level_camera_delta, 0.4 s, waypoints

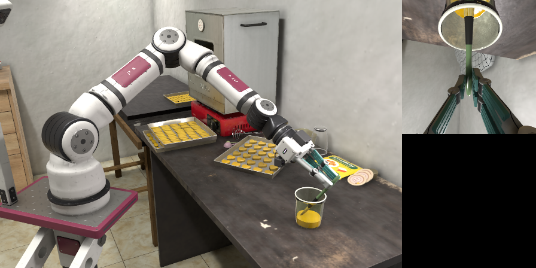R 305 469 863, 60 53 -60, 71 0 71, 12. Camera 619, -1 36 93, 100 3 0

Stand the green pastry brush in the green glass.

R497515503500500500488
